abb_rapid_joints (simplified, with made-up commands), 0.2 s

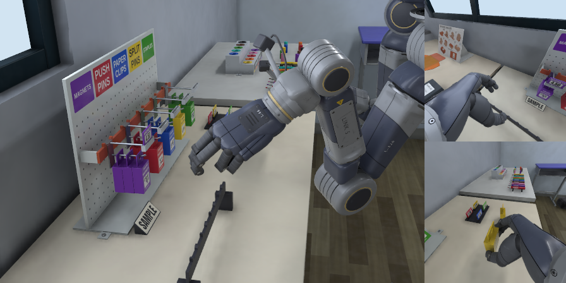R joints 21 11 -54 109 -44 -104 122, 465 -202 882, 61 -3 -79, -3 -100 1, 39, tips 15 18 124, 24 72 126, 7 72 125, -10 40 59, -21 40 53. L joints 12 33 29 124 6 -108 25, 453 370 1033, 45 -35 -82, -62 -79 0, 59, tips 15 -10 124, 24 -84 125, 6 -84 126, -10 -40 66, -22 -39 59. Torso joints 569. Base. Camera 283 1089 1388, 22 -89 -40, -97 -22 -3
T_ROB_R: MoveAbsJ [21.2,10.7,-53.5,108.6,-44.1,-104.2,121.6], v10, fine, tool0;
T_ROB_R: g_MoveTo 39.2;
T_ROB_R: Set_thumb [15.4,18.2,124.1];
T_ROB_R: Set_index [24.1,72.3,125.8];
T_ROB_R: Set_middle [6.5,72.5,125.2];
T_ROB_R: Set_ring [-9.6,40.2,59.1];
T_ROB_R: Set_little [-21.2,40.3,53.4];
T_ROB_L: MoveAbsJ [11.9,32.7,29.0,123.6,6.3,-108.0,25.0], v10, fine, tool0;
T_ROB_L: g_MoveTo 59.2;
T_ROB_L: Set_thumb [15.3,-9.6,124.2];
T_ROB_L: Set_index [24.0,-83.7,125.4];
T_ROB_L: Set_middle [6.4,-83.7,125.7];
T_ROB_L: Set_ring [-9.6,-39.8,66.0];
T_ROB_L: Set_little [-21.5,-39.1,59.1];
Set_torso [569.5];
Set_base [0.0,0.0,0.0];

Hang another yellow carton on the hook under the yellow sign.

T_ROB_R: MoveAbsJ [11.9,23.0,-51.6,100.9,-36.0,-110.5,127.0], v300, fine, tool0;
T_ROB_R: g_MoveTo 24.5;
T_ROB_R: Set_thumb [15.3,26.0,122.8];
T_ROB_R: Set_index [23.7,68.4,124.9];
T_ROB_R: Set_middle [6.3,68.6,124.3];
T_ROB_R: Set_ring [-9.6,40.7,58.5];
T_ROB_R: Set_little [-21.2,41.3,52.5];
T_ROB_L: MoveAbsJ [12.0,32.7,29.1,123.7,6.4,-108.1,24.9], v10, fine, tool0;
T_ROB_L: g_MoveTo 58.7;
T_ROB_L: Set_thumb [15.4,-9.3,124.3];
T_ROB_L: Set_index [24.0,-83.1,125.4];
T_ROB_L: Set_middle [6.4,-83.9,125.7];
T_ROB_L: Set_ring [-9.6,-39.9,65.8];
T_ROB_L: Set_little [-21.4,-39.1,59.1];
Set_base [0.0,0.1,0.0];
